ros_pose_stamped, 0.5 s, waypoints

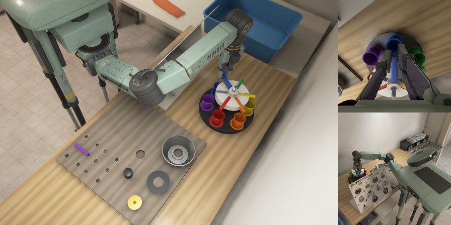R 610 339 1029, 0 0 -100, 30 95 0, 11. Base. Camera 958 -302 1826, -37 37 -85, 67 74 4
pose: {position: {x: 0.6105, y: 0.3386, z: 1.0293}, orientation: {x: 0.154, y: 0.988, z: -0.001, w: 0.003}}
gripper: {position: 0.0111}
base: {forward: 0.0000, left: 0.0000, turn_left: 0.000}

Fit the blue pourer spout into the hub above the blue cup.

pose: {position: {x: 0.6103, y: 0.3386, z: 1.0155}, orientation: {x: 0.161, y: 0.987, z: -0.001, w: 0.002}}
gripper: {position: 0.0063}
base: {forward: 0.0000, left: -0.0002, turn_left: 0.000}
